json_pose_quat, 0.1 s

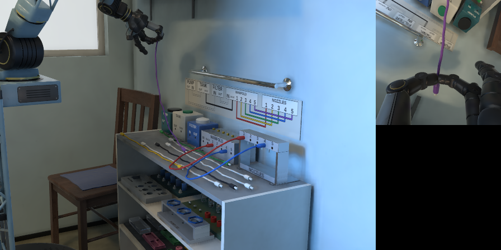R 684 84 452, 82 -1 -57, -21 92 -32, 0, tips 0 -11 157, 30 94 176, 0 6 159, -30 95 176. Camera -273 -1701 491, 52 83 -21, 85 -53 0
{"arm": {"position": [0.684, 0.084, 0.452], "rotation": [0.454, -0.171, 0.869, -0.096], "gripper": 0.000, "thumb": [0.000, -0.011, 0.157], "index": [0.030, 0.094, 0.176], "middle": [0.000, 0.006, 0.159], "ring": [-0.030, 0.095, 0.176]}}

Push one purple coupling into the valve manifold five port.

{"arm": {"position": [0.685, 0.084, 0.462], "rotation": [0.473, -0.143, 0.865, -0.086], "thumb": [0.000, 0.006, 0.146], "middle": [0.000, -0.022, 0.138], "ring": [-0.030, 0.094, 0.176]}}
